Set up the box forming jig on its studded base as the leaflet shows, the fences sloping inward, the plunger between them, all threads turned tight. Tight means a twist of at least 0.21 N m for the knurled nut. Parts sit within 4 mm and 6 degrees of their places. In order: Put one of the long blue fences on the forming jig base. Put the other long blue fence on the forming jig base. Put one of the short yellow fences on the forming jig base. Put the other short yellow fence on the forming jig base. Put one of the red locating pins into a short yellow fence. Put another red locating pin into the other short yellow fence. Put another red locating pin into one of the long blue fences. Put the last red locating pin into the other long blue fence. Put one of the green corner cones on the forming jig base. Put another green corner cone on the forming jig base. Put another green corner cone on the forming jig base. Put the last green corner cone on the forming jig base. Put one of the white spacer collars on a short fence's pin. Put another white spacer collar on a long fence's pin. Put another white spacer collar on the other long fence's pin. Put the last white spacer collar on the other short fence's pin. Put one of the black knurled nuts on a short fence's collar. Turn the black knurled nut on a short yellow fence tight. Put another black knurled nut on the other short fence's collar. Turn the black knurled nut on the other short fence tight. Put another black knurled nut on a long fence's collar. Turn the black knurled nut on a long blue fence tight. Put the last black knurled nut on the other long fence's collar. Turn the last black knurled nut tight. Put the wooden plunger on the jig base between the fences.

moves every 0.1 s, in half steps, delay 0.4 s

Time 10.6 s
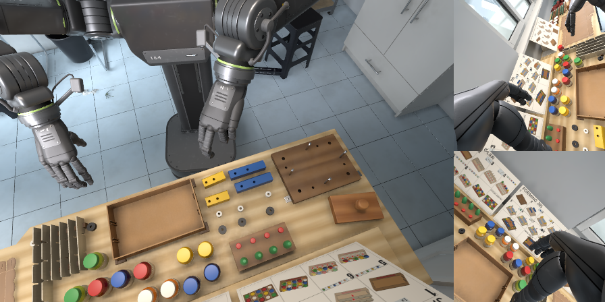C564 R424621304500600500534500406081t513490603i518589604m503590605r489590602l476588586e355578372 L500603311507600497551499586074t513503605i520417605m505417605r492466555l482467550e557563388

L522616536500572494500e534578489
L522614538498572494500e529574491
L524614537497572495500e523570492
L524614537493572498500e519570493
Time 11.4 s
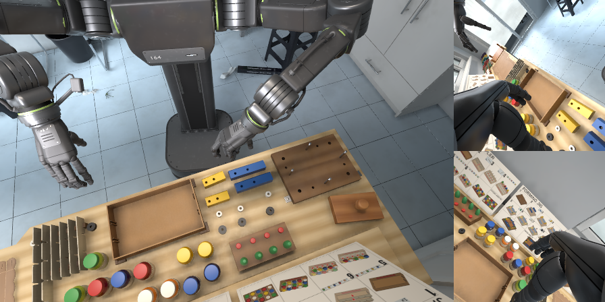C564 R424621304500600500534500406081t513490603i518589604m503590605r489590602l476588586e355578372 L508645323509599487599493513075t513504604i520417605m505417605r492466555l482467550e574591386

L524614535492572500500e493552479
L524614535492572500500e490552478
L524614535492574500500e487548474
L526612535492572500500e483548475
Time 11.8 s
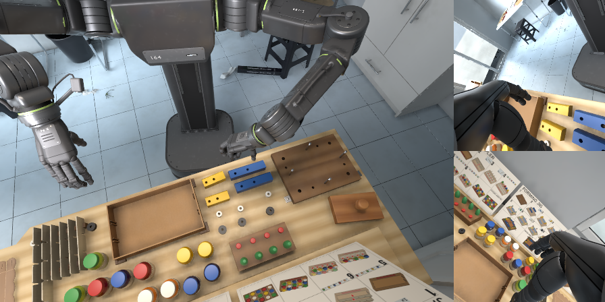C564 R424621304500600500534500406081t513490603i518589604m503590605r489590602l476588586e355578372 L512665329500598480594493468075t513504604i520417605m505417605r492466555l482467550e577603385

L523608533492570500500e481548476
L523600531492564500500e479544474
L517582527494554500500
L514562521496540499500
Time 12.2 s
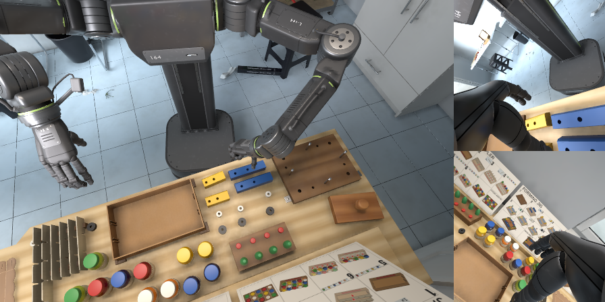C564 R424621304500600500534500406081t513490603i518589604m503590605r489590602l476588586e355578372 L516686334490597477571491430075t513504604i520417605m505417605r492466555l482467550e576612382

L507534513498524499500
L504514507
hold
hold
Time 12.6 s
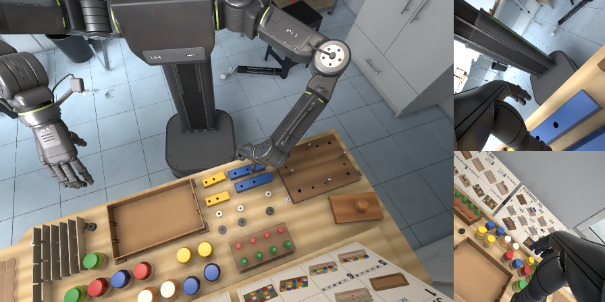C564 R424621304500600500534500406081t513490603i518589604m503590605r489590602l476588586e355578372 L520704339481596479540488409075t513504604i520417605m505417605r492466555l482467550e573620378

hold
hold
hold
hold
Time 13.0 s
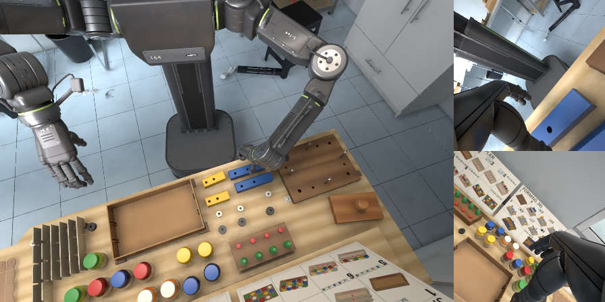C564 R424621304500600500534500406081t513490603i518589604m503590605r489590602l476588586e355578372 L521707341480596479533487407075t513504604i520417605m505417605r492466555l482467550e572622377

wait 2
L497510505498498501500
L496524507498496501500
L496538509
L498544507
L499540504
L499530502
L501516502
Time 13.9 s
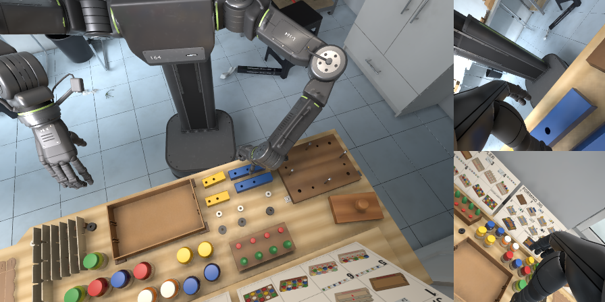C564 R424621304500600500534500406081t513490603i518589604m503590605r489590602l476588586e355578372 L520709341480596478535486407075t513504604i520417605m505417605r492466555l482467550e572623377

hold
hold
hold
Lt500499500i500507500m500505500
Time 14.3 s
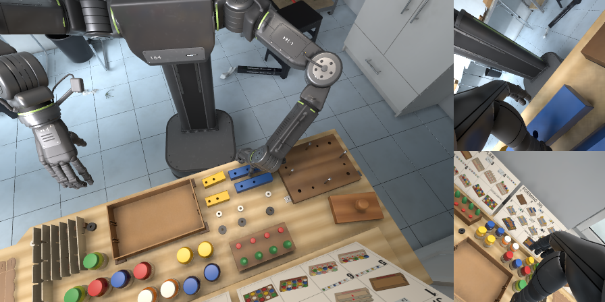C564 R424621304500600500534500406081t513490603i518589604m503590605r489590602l476588586e355578372 L520716341480596479535487407075t513504604i520417605m505417605r492466555l482467550e570627376

hold
Li500506500m500505500
Li500501500m500505500
L498500501m500505500
Lm500505500
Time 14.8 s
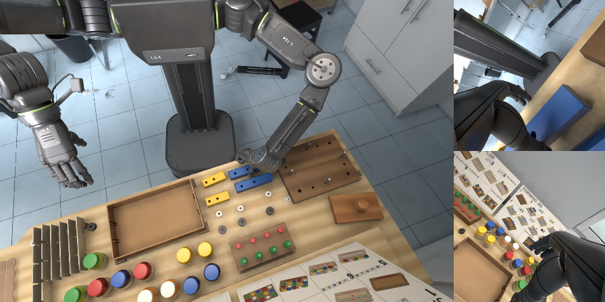C564 R424621304500600500534500406081t513490603i518589604m503590605r489590602l476588586e355578372 L520717342480596478535486407072t513504604i520420605m505419605r492466555l482467550e570628376

Lm500505500
Lm500505500
Lm500505500
Lm500505500
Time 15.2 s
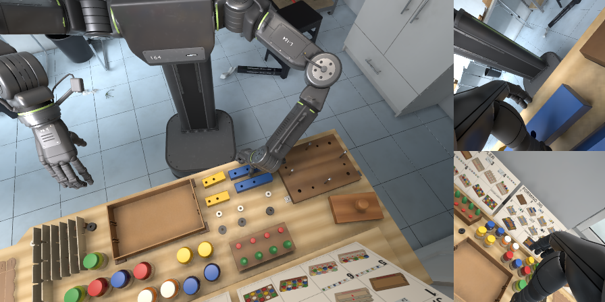C564 R424621304500600500534500406081t513490603i518589604m503590605r489590602l476588586e355578372 L520717341480596478535486407067t513504604i520423605m505426605r492466555l482467550e570628376

Lm500505500
Lm500505500
Lm500505500
Lm500505500
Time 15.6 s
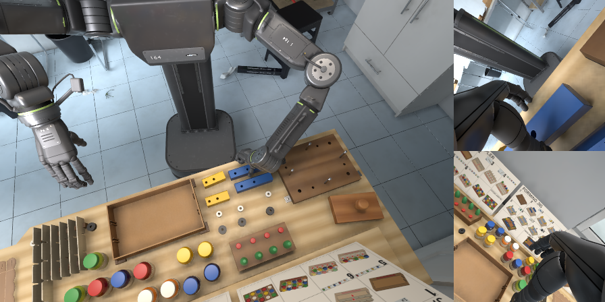C564 R424621304500600500534500406081t513490603i518589604m503590605r489590602l476588586e355578372 L520717341480596479535486407064t513504604i520422605m505432605r492466555l482467550e570628376

Lm500505500
Lm500505500
Lm500505500
Lm500505500
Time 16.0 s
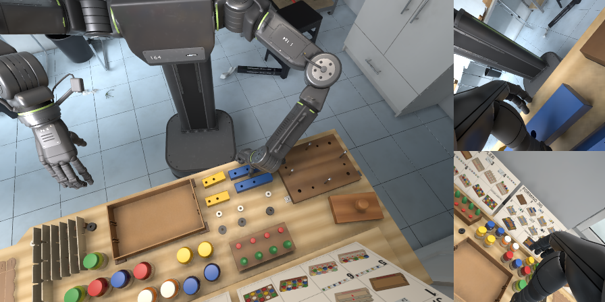C564 R424621304500600500534500406081t513490603i518589604m503590605r489590602l476588586e355578372 L520717341480596479535486407061t513504604i520422605m505438605r492466555l482467550e570628376

Lm500505500
Lm500505500
Lm500505500
Lm500505500
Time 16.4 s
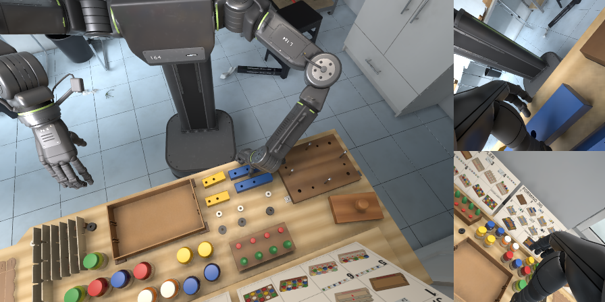C564 R424621304500600500534500406081t513490603i518589604m503590605r489590602l476588586e355578372 L520717341480596479535486407058t513504604i520422605m505444605r492466555l482467550e570628376

Lm500505500
Lm500506500
Lm500506500
Lt500493501i500505500m500502498
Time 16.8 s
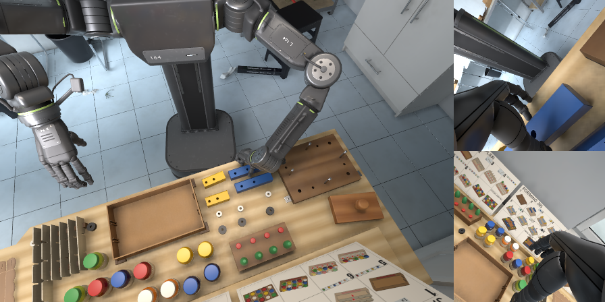C564 R424621304500600500534500406081t513490603i518589604m503590605r489590602l476588586e355578372 L520717341480596479535486407055t513504604i520422605m505450605r492466555l482467550e570628376

Lt500484502i500509501m499504497r500500498l500500499
Lt501476501i500512501m499507495l501500498
Lt500479500m499510494r500500498
Li499506499m499513493r500500498l501500498
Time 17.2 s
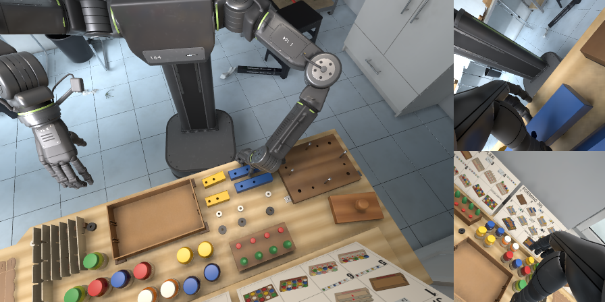C564 R424621304500600500534500406081t513490603i518589604m503590605r489590602l476588586e355578372 L520717341480596479535486407053t513504604i520422605m505456606r492466555l482467550e570628376

Li499504499m499516492r500500498l500500498
Lt499485499r500500498l500500498
L501500502i500501500r500500498l500500498
Lt495484499m498515492r500500498
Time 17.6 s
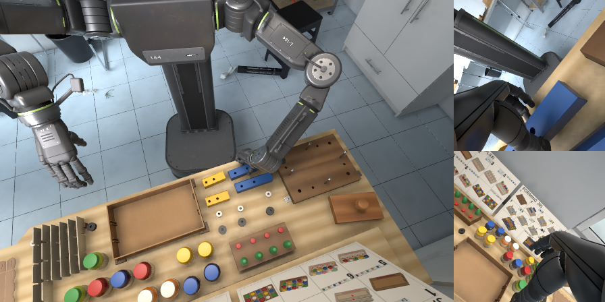C564 R424621304500600500534500406081t513490603i518589604m503590605r489590602l476588586e355578372 L520716341480596478535486407041t513496605i520434606m504452606r492466553l483467548e570628376

hold
Lm497514493r500500498l500499498
hold
hold
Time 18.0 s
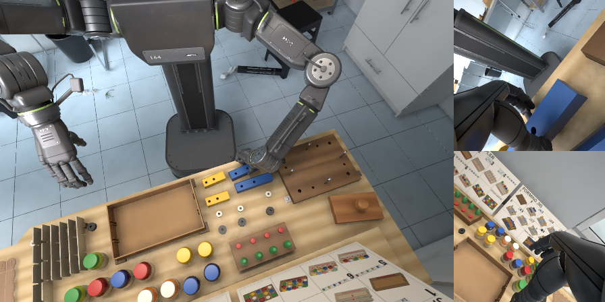C564 R424621305500600500534500406081t513490603i518589604m503590605r489590602l476588586e355578372 L520716341480596478535486407040t515498605i519437605m507453606r492466551l482467545e570628376

Lt498483499r499499499l500499499
L500498500
L501490502500498500500e499492496
L499480502500492500500e504486501
L501466504500480500500t497491500i500497500m499512494r500499499l500499500e516478514
L503456503498462501500t497496500i501494500m499509495e529478532
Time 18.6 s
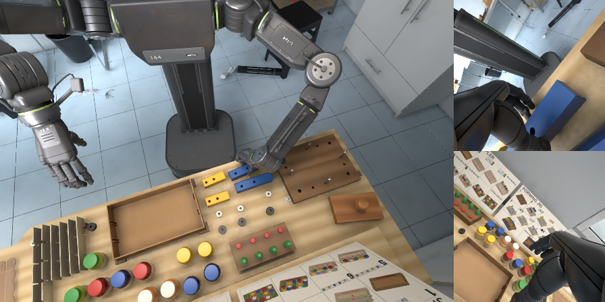C564 R424621304500600500534500406081t513490603i518589604m503590605r489590602l476588586e355578372 L520716342480596478535486407039t514497605i519438605m506453606r492466548l482466543e570628376

L510450506498446501500r500499499e536472542
L519446508500434500500t498493500i500498500m498510495
L528450511500428500500t499489500i500501500m499510495
L534456512500426500500t500487500i500503500m499511495
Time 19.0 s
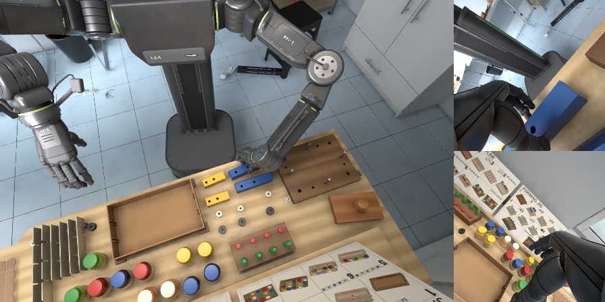C564 R424621304500600501534500406081t513490603i518589604m503590605r489590602l476588586e355578372 L520714342481596478540487409039t514496605i519437605m506453607r491465548l482465543e571625377

L537464513500426500500t500485500i500503500m499512494
L538470513501426502500t500483500i500504500m499513493
L541476514501424502500t499483500m500514493
L545478513500424500500t498480498i499506499m499518492
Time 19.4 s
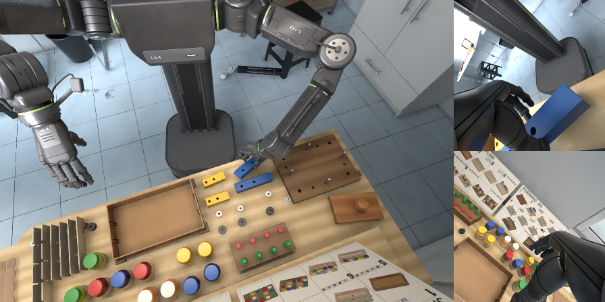C564 R424621304500600500534500406081t513490603i518589604m503590605r489590602l476588586e355578372 L523705342491596472570486430042t512498604i520433605m505454606r491464547l482465543e579620387

L549482514500424500500
L554484515500426500500m499519490
L558486518500426500500
L560488517500424500500
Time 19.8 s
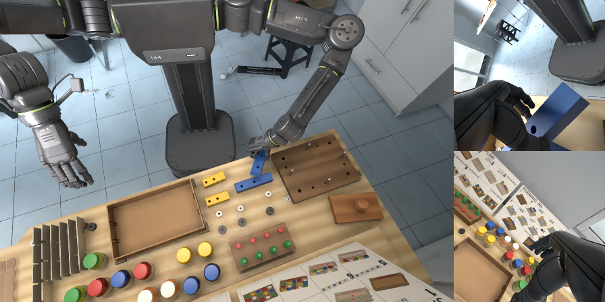C564 R424621304500600500534500406081t513490603i518589604m503590605r489590602l476588586e355578372 L531699344505596471594486470039t513497605i520437605m506453607r491464547l482465543e585618401

L562488517500424500500
L562490517500424500500
L562488517499424498500
L562488517499424498500m497521488
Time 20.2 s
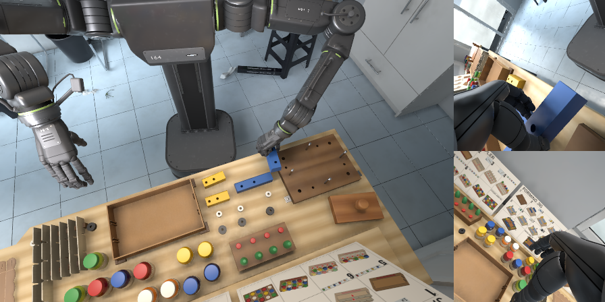C564 R424621304500600500534500406081t513490603i518589604m503590605r489590602l476588586e355578372 L541697347517596476598486516035t513495604i519441604m506452608r491464547l482465543e588617416

L564490516499424498500
L562490517500424500500
L560490515498424501500
L557490514499424498500e495506520
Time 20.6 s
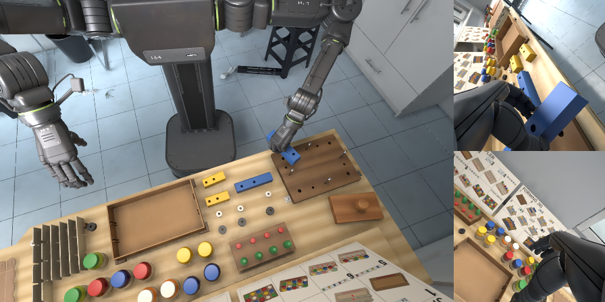C564 R424621304500600500534500406081t513490603i518589604m503590605r489590602l476588586e355578372 L553695350526596487580486558036t513495604i519441604m506453608r491464547l482465543e589617428

L552492511499424498500e497510511
L548494510499424498500
L546496511500426500500
L546498511500430500500
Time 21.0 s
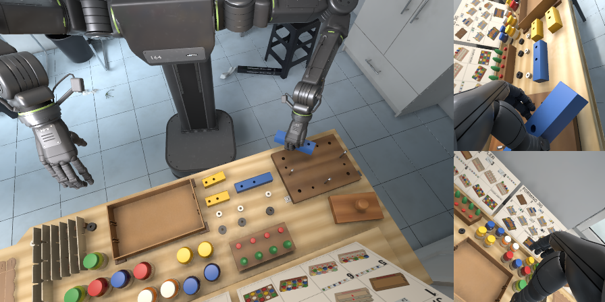C564 R424621304500600500534500406081t513490603i518589604m503590605r489590602l476588586e355578372 L564693353529596500545486588036t513496604i519441604m506453608r491464547l482465543e588617436

L544502511502436499500
L544510511501448498500
L534512510501464498500
L518508506499480498500
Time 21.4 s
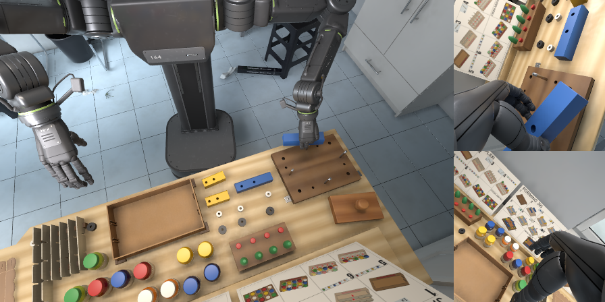C564 R424621304500600500534500406081t513490603i518589604m503590605r489590602l476588586e355578372 L574693355526596513500486599036t513496604i519441604m506453608r491464547l482465543e588618438

hold
hold
hold
hold
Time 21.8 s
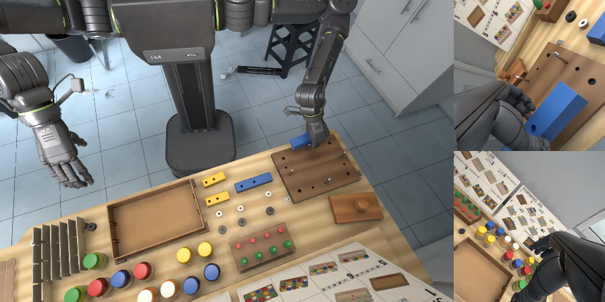C564 R424621304500600500534500406081t513490603i518589604m503590605r489590602l476588586e355578372 L581694357520596521467486593036t513496604i519441604m506453608r491464547l482465543e588618435

hold
L500498500500502500500
L501498496499504502500
L500498494499506502500
L502498491497506503500
L502500491496506501500
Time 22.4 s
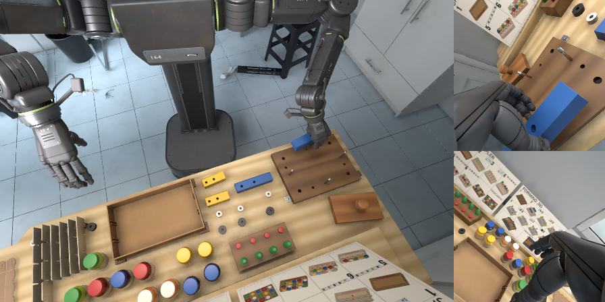C564 R424621304500600500534500406081t513490603i518589604m503590605r489590602l476588586e355578372 L582695357520596522464487592036t513496604i519441604m506453608r491464547l482465543e588618435

L501500489494506502500
L499500490495506503500
L499500490495506503500
L500502494t499480499m497521487
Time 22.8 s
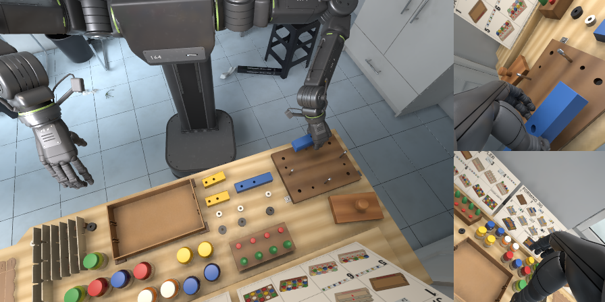C564 R424621304500600500534500406081t513490603i518589604m503590605r489590602l476588586e355578372 L582695356519596520467487593036t513496604i519441604m506453608r491464547l482465543e588618435

L501506498498504501500
L500508500
L498510501
L499510502
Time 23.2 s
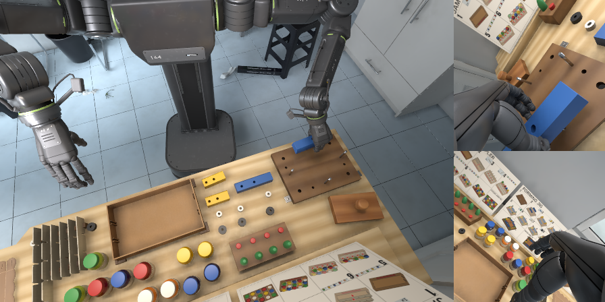C564 R424621304500600500534500406081t513490603i518589604m503590605r489590602l476588586e355578372 L583695354518597517470489595036t513496604i519441604m506453608r491464547l482465543e588618434

L499512502
L499512502m497520488
L499512502
L498510501
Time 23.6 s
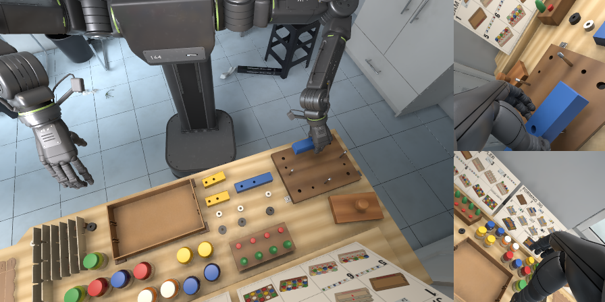C564 R424621304500600500534500406081t513490603i518589604m503590605r489590602l476588586e355578372 L583697353518597516472490595036t513496605i519441604m506454608r491464547l482465543e588618434

L498510501m497521487
L498510501
L499512502
L498512501
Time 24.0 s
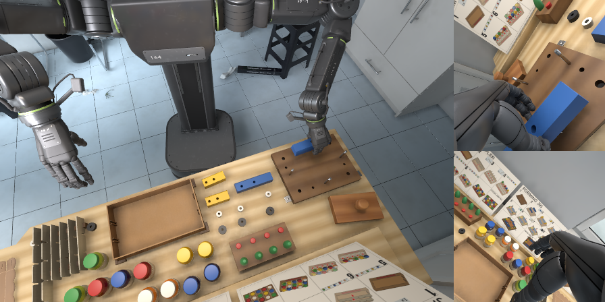C564 R424621304500600500534500406081t513490603i518589604m503590605r489590602l476588586e355578372 L583700353518597515472490595036t514496605i519441604m506454608r491464547l482465543e589618432

L498512501m497519488
L498510501
L497512503t499478498m497520488
L499512502
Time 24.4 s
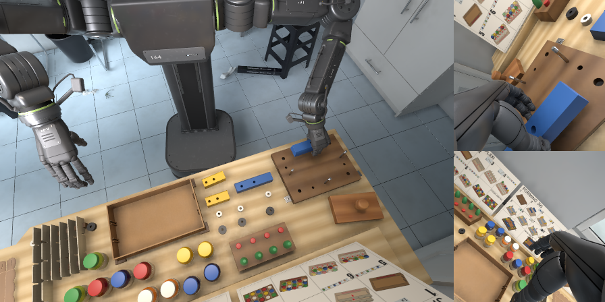C564 R424621304500600500534500406081t513490603i518589604m503590605r489590602l476588586e355578372 L583702353518597516472490596036t514496605i519441604m506454608r491464547l482465543e589618431

L499512502
L498512501
L496512501
L498512501
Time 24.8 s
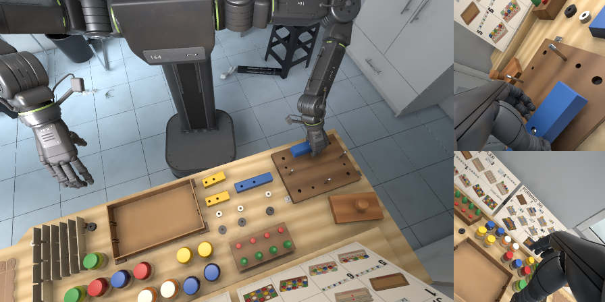C564 R424621305500600500534500406081t513490603i518589604m503590605r489590602l476588586e355578372 L583704353518597515472490596036t514497605i519441604m506455607r491464547l482465543e589618429

L498512501
L499512502
L497512503
L497510503
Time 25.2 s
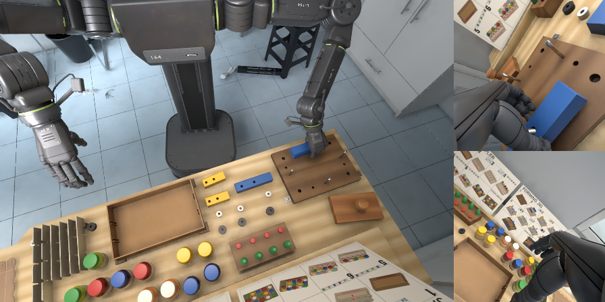C564 R424621305500600500534500406081t513490603i518589604m503590605r489590602l476588586e355578372 L583707353518597515472490596036t514497605i519441604m506455607r491464547l482465543e589618427

L498508501
L498508501
L499508502
L499508502
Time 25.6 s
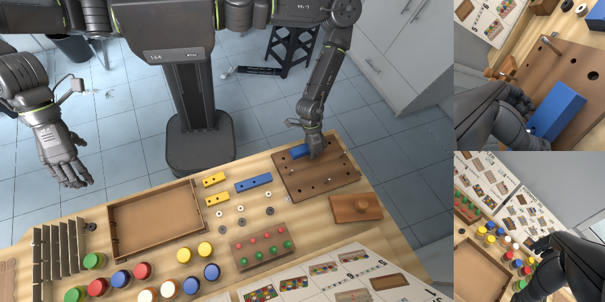C564 R424621304500600500534500406081t513490603i518589604m503590605r489590602l476588586e355578372 L583710353518597515472490596036t514497605i519441604m506455607r491464547l482465543e589618426

L499498502t498476498
hold
hold
hold
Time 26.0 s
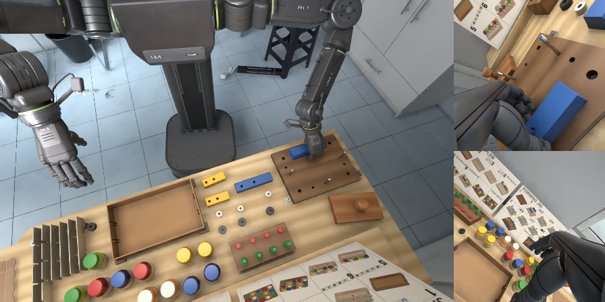C564 R424621305500600500534500406081t513490603i518589604m503590605r489590602l476588586e355578372 L583711353518597515472490596037t513498604i519441604m506455607r491464547l482465543e589618424

hold
hold
hold
L498500501501502498500
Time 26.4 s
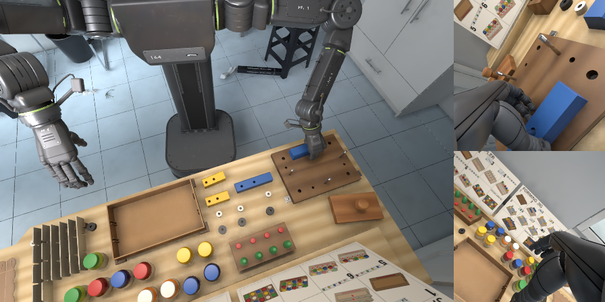C564 R424621304500600500534500406081t513490603i518589604m503590605r489590602l476588586e355578372 L583711353518597515472490596037t513498604i519441604m506455607r491464547l482465543e589618425

L498502501501504498500
L498504501
L498506501
L498510501
hold
L500498500
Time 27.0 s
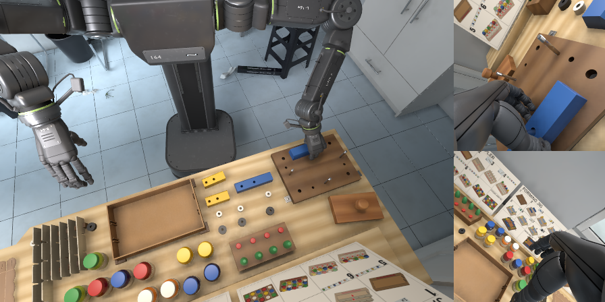C564 R424621305500600500534500406081t513490603i518589604m503590605r489590602l476588586e355578372 L583711353519597516473490596037t513498604i519441604m506455607r491464547l482465543e589618424

hold
hold
L499500502
hold
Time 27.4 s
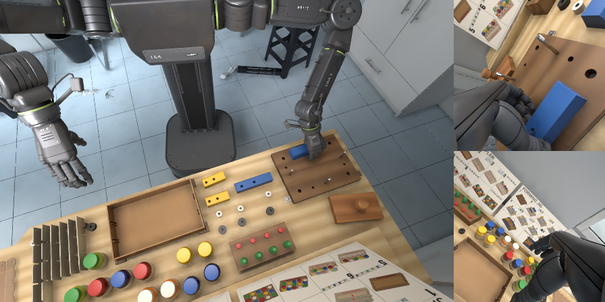C564 R424621305500600500534500406081t513490603i518589604m503590605r489590602l476588586e355578372 L583711353520597516473490596037t513499604i519441604m505456606r491464547l482465543e589618424

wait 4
L496498501
L497498503
L499498502
L501496502
L498496501
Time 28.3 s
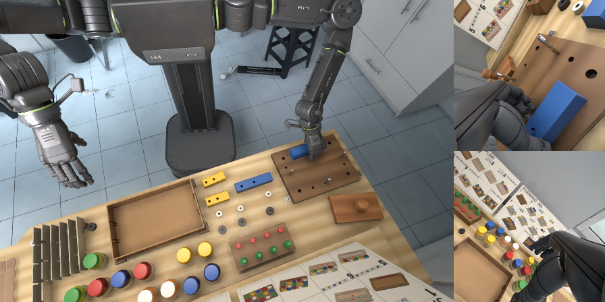C564 R424621305500600500534500406081t513490603i518589604m503590605r489590602l476588586e355578372 L583711353520597516474490596037t513498604i519441604m506456607r491464547l482465543e589618424

L498498501
L498500501
L498502501
hold
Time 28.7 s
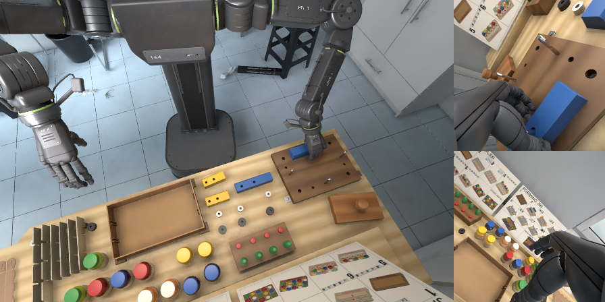C564 R424621304500600500534500406081t513490603i518589604m503590605r489590602l476588586e355578372 L583710353519597516474490596037t513498604i519441604m506455607r491464547l482465543e589618424

L501504502
L501502502
L500498500
L501498498
hold
L499496498
L498496501
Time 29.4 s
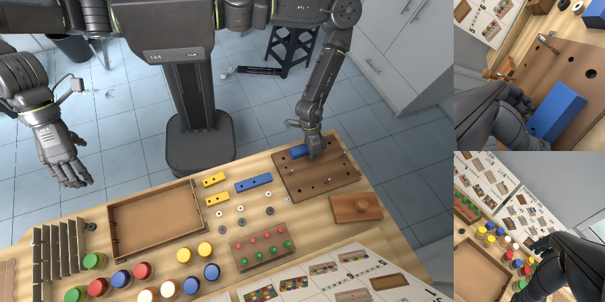C564 R424621305500600500534500406081t513490603i518589604m503590605r489590602l476588586e355578372 L583711353520597516474490596037t513498604i519441604m506456607r491464547l482465543e589618424

L498498501
L498500501
L498502501
hold
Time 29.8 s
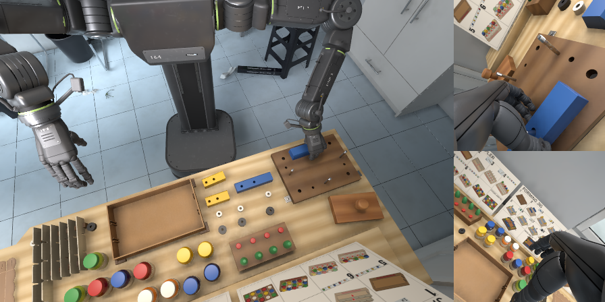C564 R424621305500600500534500406081t513490603i518589604m503590605r489590602l476588586e355578372 L583710353519597516474490596037t513498604i519441604m506456607r491464547l482465543e589618424

L498504501
L498502499
L496498499
L496498501
L499500502
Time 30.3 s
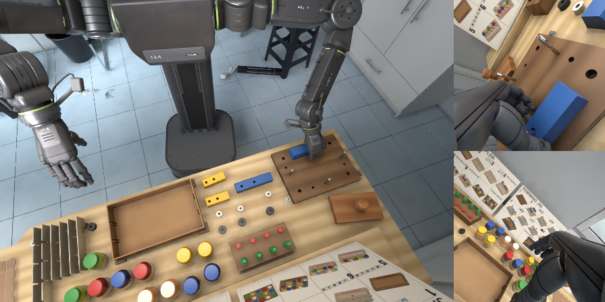C564 R424621305500600500534500406081t513490603i518589604m503590605r489590602l476588586e355578372 L583711353520597516474490596037t513498604i519441604m506456607r491464547l482465543e589618424

hold
L499502502
L499504502
hold
L497502503
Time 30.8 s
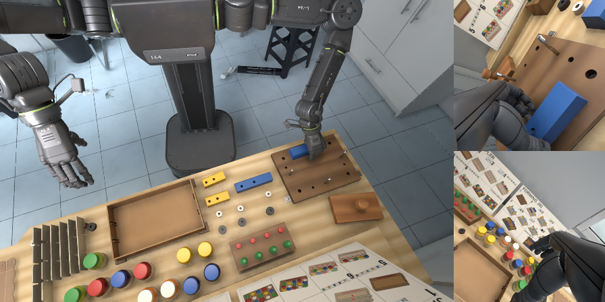C564 R424621304500600500534500406081t513490603i518589604m503590605r489590602l476588586e355578372 L583711353520597516474490596037t513498604i519441604m506456607r491464547l482465543e589618424

L497500505
hold
L497498505
L499496504
L501498504
L501500502
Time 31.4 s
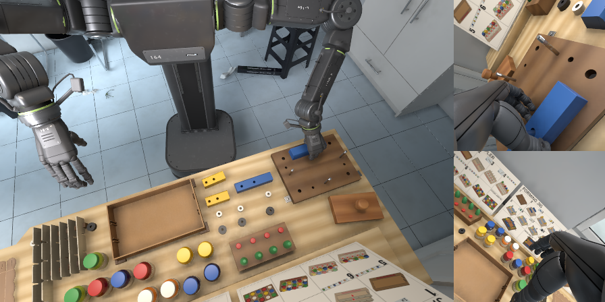C564 R424621304500600500534500406081t513490603i518589604m503590605r489590602l476588586e355578372 L583711353520597515474490596037t513498604i519441604m505456607r491464547l482465543e589618424

L501502502
L499504502
hold
L501502504
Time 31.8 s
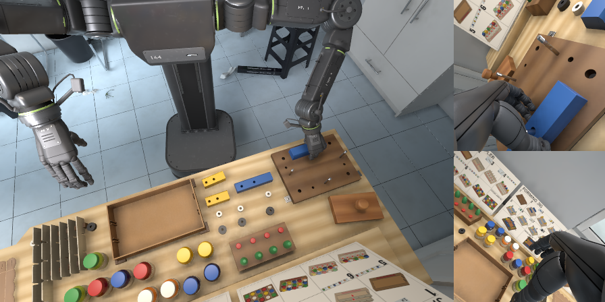C564 R424621304500600500534500406081t513490603i518589604m503590605r489590602l476588586e355578372 L583710353520597515474490596037t513498604i519441604m506455607r491464547l482465543e589618425

L503498505
hold
L501498504
L500496500
L500498500
L501500502
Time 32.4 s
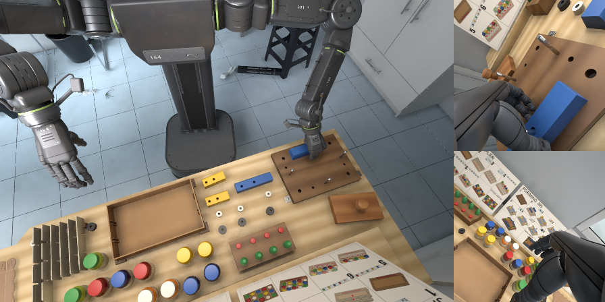C564 R424621304500600500534500406081t513490603i518589604m503590605r489590602l476588586e355578372 L583710353520597515474490596037t513498604i519441604m506455607r491464547l482465543e589618425

hold
L501502502
L500502500
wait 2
L499500498
